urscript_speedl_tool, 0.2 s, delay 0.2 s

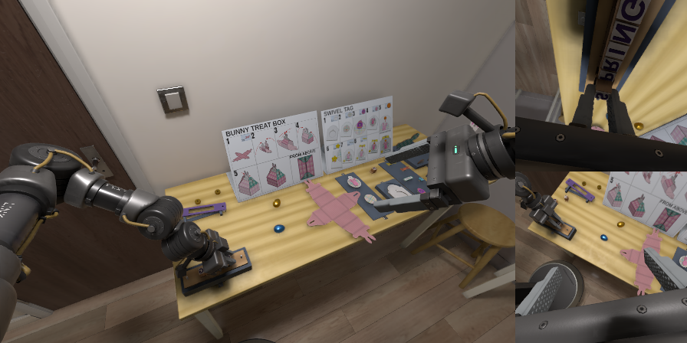R 240 278 259, -47 79 40, 48 -15 86, 110. L -86 650 272, 44 88 18, -38 0 93, 18. Base. Camera 723, 0 70 71, 100 0 0

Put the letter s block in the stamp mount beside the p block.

speedl(in_tool([0.000, 0.000, 0.000, 0.00, 0.00, 0.00]), a=5) # right
rq_move(0) # right
speedl(in_tool([0.024, -0.004, 0.011, 0.00, 0.00, 0.00]), a=5) # left
rq_move(221) # left
set_base([0.000, 0.000, 0.00])
